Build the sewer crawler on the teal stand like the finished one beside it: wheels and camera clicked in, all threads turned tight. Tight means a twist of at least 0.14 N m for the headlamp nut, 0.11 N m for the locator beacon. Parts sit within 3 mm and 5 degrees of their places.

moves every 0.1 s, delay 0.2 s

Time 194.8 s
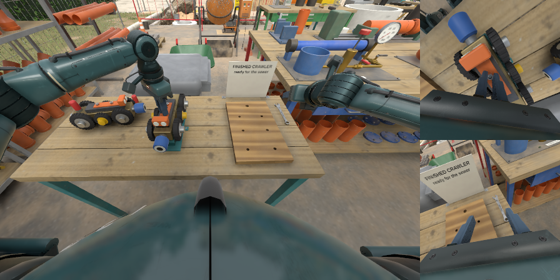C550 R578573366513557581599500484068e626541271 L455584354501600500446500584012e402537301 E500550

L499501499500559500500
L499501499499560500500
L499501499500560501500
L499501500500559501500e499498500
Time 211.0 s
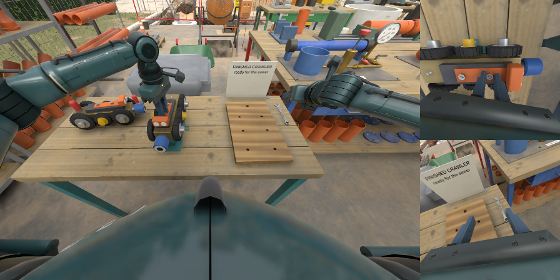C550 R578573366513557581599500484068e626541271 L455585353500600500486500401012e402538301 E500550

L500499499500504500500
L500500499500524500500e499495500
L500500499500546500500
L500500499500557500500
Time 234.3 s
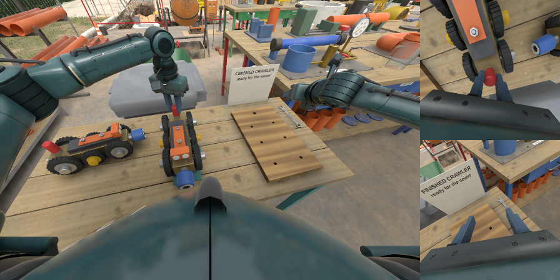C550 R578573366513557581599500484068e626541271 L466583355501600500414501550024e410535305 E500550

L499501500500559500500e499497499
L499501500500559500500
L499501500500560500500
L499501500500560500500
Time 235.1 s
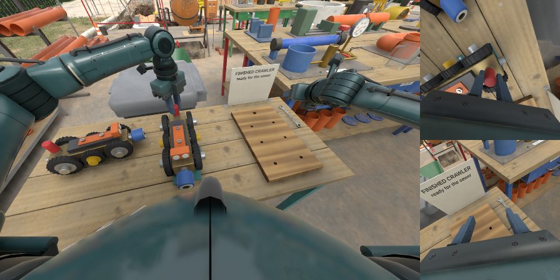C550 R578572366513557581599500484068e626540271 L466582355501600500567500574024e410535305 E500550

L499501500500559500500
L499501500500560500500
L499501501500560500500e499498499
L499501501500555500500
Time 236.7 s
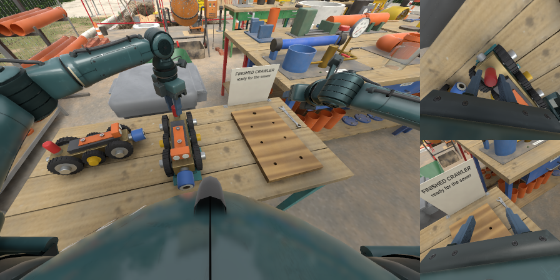C550 R578573366513557581599500484068e626541271 L466583355501600500581499441035e410536305 E500550

L500500500500441500500
L500499500500441500500
L500500500500441500500
L500500500500440500500e499499499
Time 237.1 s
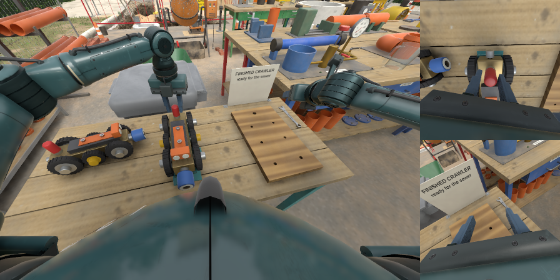C550 R578573366513557581599500484068e626541271 L466582355501600500598499521035e410535305 E500550

L500500500500440500500
L500500500500441500500
L500500500500441500500e499499499
L500500500500441500500
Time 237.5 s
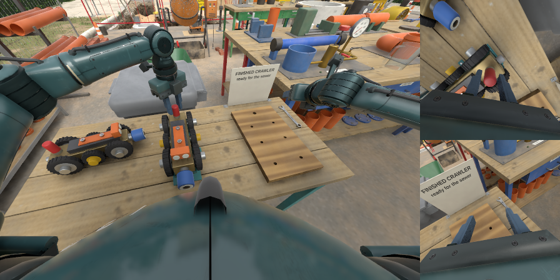C550 R578572366513557581599500484068e626541271 L466582355501600500544500590035e410535305 E500550

L500500500500441500500
L500500500500441500500e499499499
L500500500500440500500
L500500500500440499500
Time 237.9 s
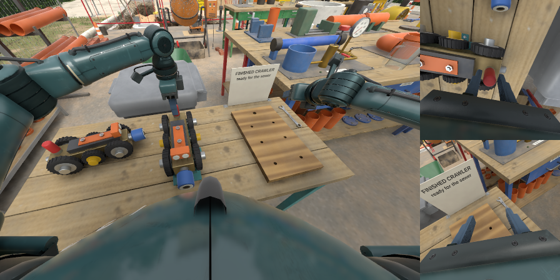C550 R578572366513557581599500484068e626541271 L466582355500600500449500586035e410535305 E500550

L500500500500441499500e501499501
L500500500500441500500
L500500500500441500500
L500500500500441500500e499499499
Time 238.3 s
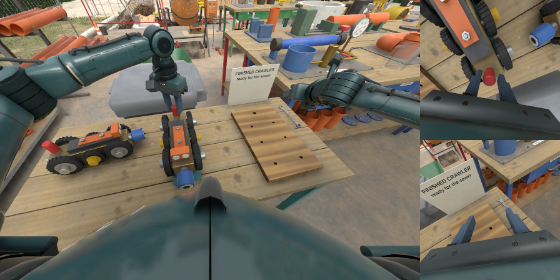C550 R578572366513557581599500484068e626541271 L466582355501600500403500525035e410535305 E500550

L500500500500440500500
L500500500500440499500
L500500500500441499500e498500499
L500500500500441500500
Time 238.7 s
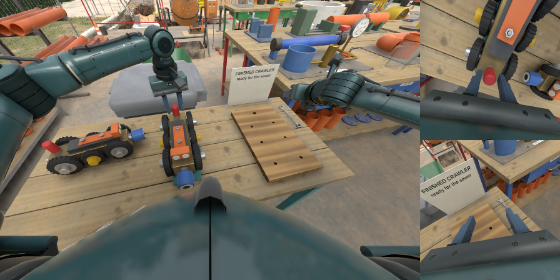C550 R578572366513557581599500484068e626541271 L466582355500600500420500440035e410535305 E500550

L500500500500441500500
Re500500501 L500501500500441500500e500499500
L500500500500445500494
L500499500500465500500
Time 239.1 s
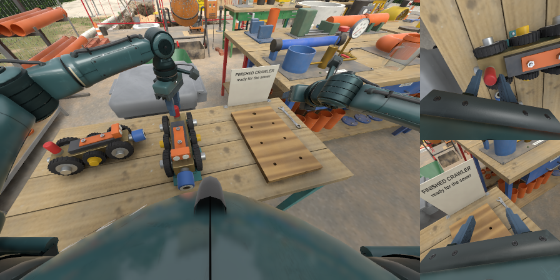C550 R578573366513557581599500484068e626540271 L466582355500600500507500400035e410535305 E500550

hold
L500501500500498500494
hold
L500500501500500500494
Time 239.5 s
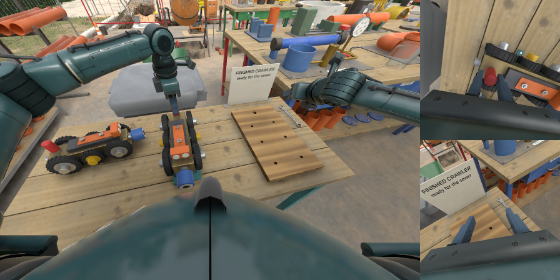C550 R578572366513557581599500484068e626539271 L466581355500600500537500407025e410534305 E500550

hold
L500500501500500500494
L500500501500505500500
L500500501500525500500
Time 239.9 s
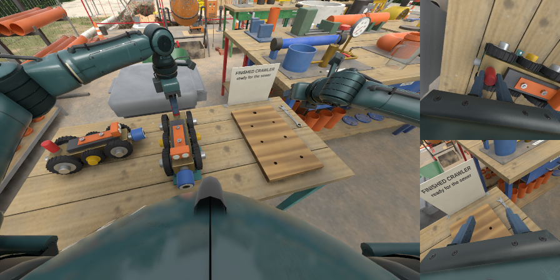C550 R578572366513557581599500484068e626539271 L466581355500600500538500407024e410534305 E500550

L500501501500547500500
L500501500500557500500e500497500
L500501500500560500500
L500501500500560500500
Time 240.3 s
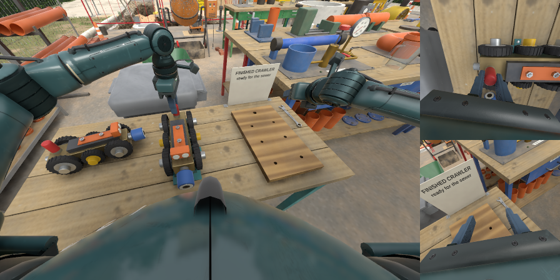C550 R578572366513557581599500484068e626539271 L466581355500600500480500402024e410534305 E500550

L500501500500559500500
L500501500500559500500e501499501
Re500504499 L500501500500560500500
L500501499500560500500
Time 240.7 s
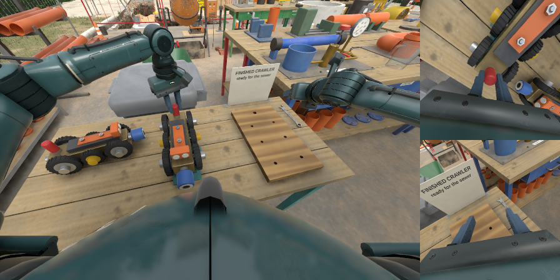C550 R578572366513557581599500484068e626539271 L466582355501600500411501454024e410535305 E500550

L499501499500559500500
L499501499500559500500
L499501499500559500500
L499501500500559500500e500499499
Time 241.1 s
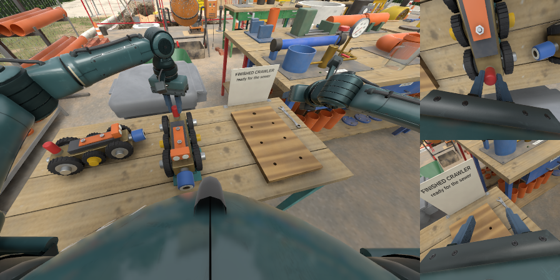C550 R578573366513557581599500484068e626542270 L466583355501600500408501540024e410536305 E500550

Re500500500 L499501500500560500500
L498501500500560500500
L498501500500559500500
L498501500500559500500
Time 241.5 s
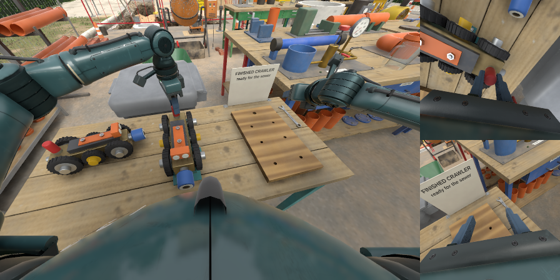C550 R578573366513557581599500484068e626541271 L466583355501600500474500597024e410535305 E500550

L498501500501559500500
Re500500500 L498501500501559500500e499499499
L498501501500559500500
L498501501500559500500
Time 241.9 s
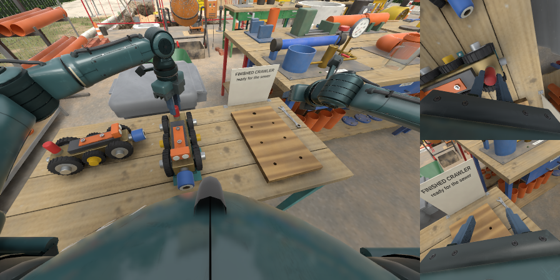C550 R578573366513557581599500484068e626541271 L466582355501600500567500574024e410535305 E500550

L498501501501559500500
L499501501501559500500e498499499
L499501501500559500500
L499501501500560500500
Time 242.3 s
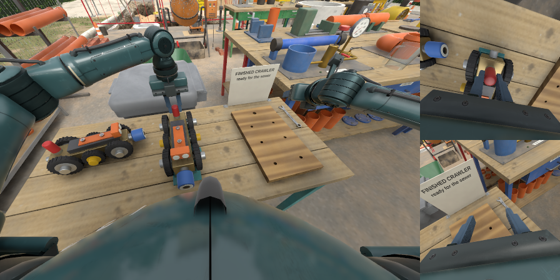C550 R578573366513557581599500484068e626541271 L466583355501600500600499506024e410536305 E500550

L499501501501556500511
Re500501500 L499501501500534500500e499498499
L500500501500512500500
hold
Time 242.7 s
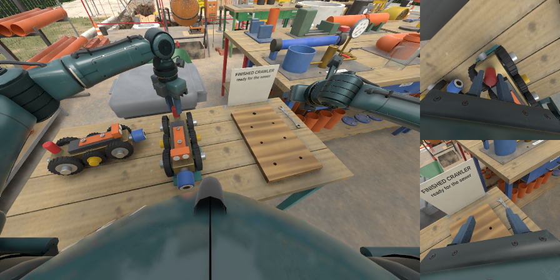C550 R578573366513557581599500484068e626541270 L466583355500600500578500437035e410536305 E500550

hold
hold
L500500500500475500500
L500500500500451500500
L500500500500442499500e500498500
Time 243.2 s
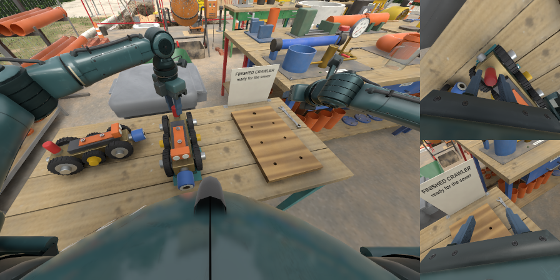C550 R578573366513557581599500484068e626541271 L466583355500600500585500447035e410535305 E500550

L500500500500441499500
L500500500500440500500
L500500499500440500500
L500500500500441500500e500500500
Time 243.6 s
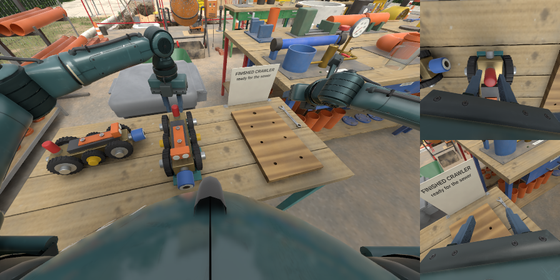C550 R578572366513557581599500484068e626541271 L466582355501600500598499521035e410535305 E500550

L500500500500441500500
L500500500500441500500
L500501500499441500500e501499500
L500500500500440500500
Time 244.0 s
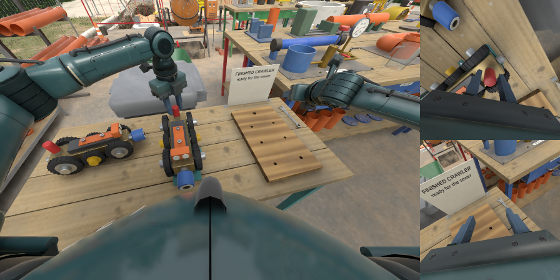C550 R578573366513557581599500484068e626541271 L466583355501600500545499589035e410536305 E500550

L500499500500440500500
L500500500500441500500e499500499
L500500500500441500500
L500500500500441500500e499499499
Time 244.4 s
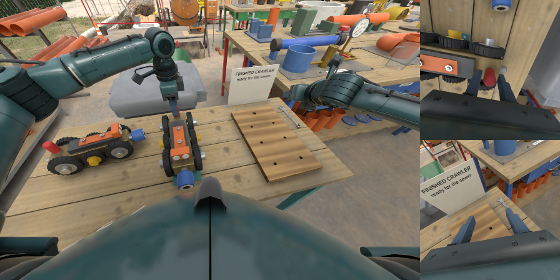C550 R578573366513557581599500484068e626541271 L466583355500600500449500586035e410536305 E500550

L500501500500441499500
L500500500500440499500e499499499
L500500500500441500500
L500499500500441500500
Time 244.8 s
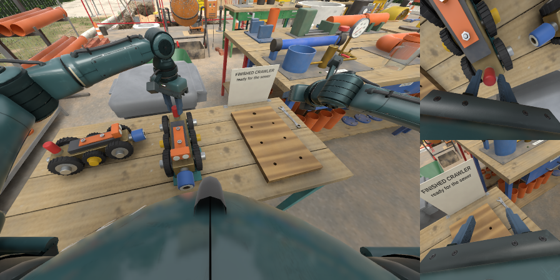C550 R578573366513557581599500484068e626541271 L466583355501600500403501525035e410536305 E500550

L500500500500441500500e500500500
L499501500500440500500
L500500500500441500500e499498499
L500500500500441499500
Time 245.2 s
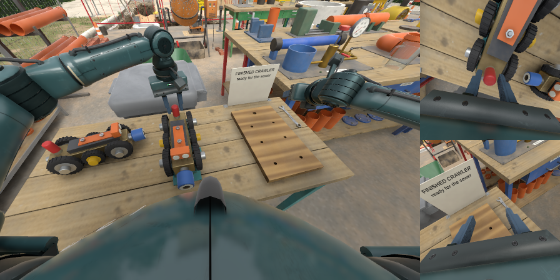C550 R578573366513557581599500484068e626541271 L466583355500600500420500440035e410536305 E500550

L500500500500441499500
Re500501500 L500500500500441500500e500499500
L500500500500444500494
L501500500500465500500
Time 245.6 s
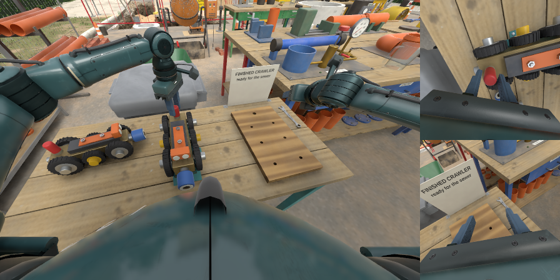C550 R578573366513557581599500484068e626541271 L466583355501600500507500400035e410535305 E500550

L500500500500488500494
L500500500500498500494
L500500500500500500494
hold
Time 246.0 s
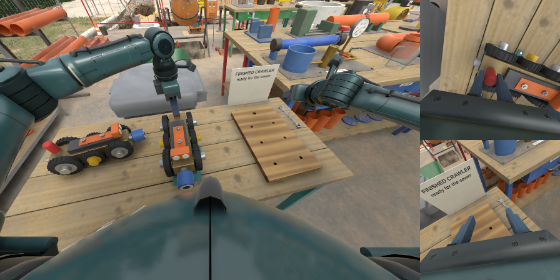C550 R578573366513557581599500484068e626541271 L466583355501600500537500407025e410536305 E500550

L500500500500505500494
L500500500500525500500
L500500500500547500500
L500500500500557500500e499498499
